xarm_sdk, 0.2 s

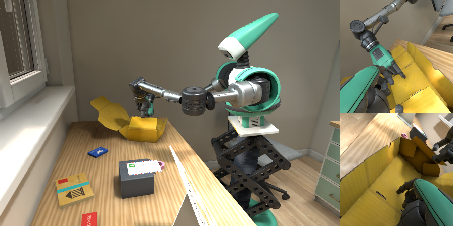R 557 -121 16, 1 0 -100, -2 100 0, 55, tips 11 -1 125, 16 95 126, 6 44 74, -10 40 66, -22 39 59. L 565 21 114, -1 4 -100, 5 100 4, 29, tips 16 -17 107, 16 -77 107, 6 -44 74, -10 -41 66, -22 -39 60. Base. Camera 408 1104 495, 2 -95 -31, -100 -3 5
right.set_servo_cartesian([557.2, -121.1, 16.2, 179.9, 0.5, -179.0])
right.set_gripper_position(488)
right.move_thumb(11.0, -0.5, 124.5)
right.move_index(16.1, 95.3, 125.6)
right.move_middle(6.0, 43.9, 73.8)
right.move_ring(-9.7, 39.9, 66.0)
right.move_little(-21.8, 39.5, 59.3)
left.set_servo_cartesian([564.8, 20.6, 114.3, 177.6, -0.8, 177.0])
left.set_gripper_position(253)
left.move_thumb(15.6, -16.9, 106.6)
left.move_index(16.0, -77.2, 107.5)
left.move_middle(6.2, -43.6, 74.4)
left.move_ring(-9.7, -40.6, 66.1)
left.move_little(-21.6, -39.3, 59.7)
base.move(0.0, 0.0, 0.0)

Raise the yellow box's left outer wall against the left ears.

right.set_servo_cartesian([554.7, -123.0, -0.3, 180.2, -0.4, -179.4])
right.set_gripper_position(473)
right.move_thumb(23.0, 0.5, 125.5)
right.move_index(15.1, 94.3, 125.7)
right.move_middle(6.1, 43.9, 73.0)
right.move_ring(-10.5, 40.0, 65.9)
right.move_little(-21.6, 39.5, 59.3)
left.set_servo_cartesian([569.0, 57.5, 120.9, 178.1, -0.8, 177.0])
left.set_gripper_position(257)
left.move_thumb(15.9, -15.8, 106.6)
left.move_index(16.1, -77.6, 107.0)
left.move_middle(6.2, -43.6, 74.5)
left.move_ring(-10.5, -40.6, 65.6)
left.move_little(-21.4, -39.3, 59.8)
base.move(0.1, -0.1, 0.0)
